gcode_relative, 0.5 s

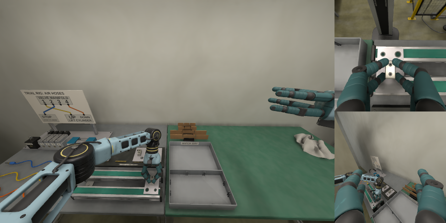R 466 -291 1386, 57 82 -7, 80 -57 -18, 112, tips 19 -66 131, 19 66 131, -19 66 131, -19 -66 131. L 449 105 940, -52 -3 -86, -5 100 0, 5, tips 19 11 128, 19 -10 129, -19 -16 130, -19 16 130. Base. Camera 143 4 1516, 86 7 -51, 8 -100 0

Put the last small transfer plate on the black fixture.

T1 G91 G1 X0.1 Y0.4 Z0.0
T2 G91 G1 X14.9 Y20.2 Z34.2 A-0.1 B0.2 C-12.9 S0.0
T2 M100 (thumb) 0.0 4.7 2.6
T2 M100 (index) 0.0 -6.6 5.2
T2 M100 (middle) 0.0 -7.0 5.3
T2 M100 (ring) 0.0 6.7 5.9
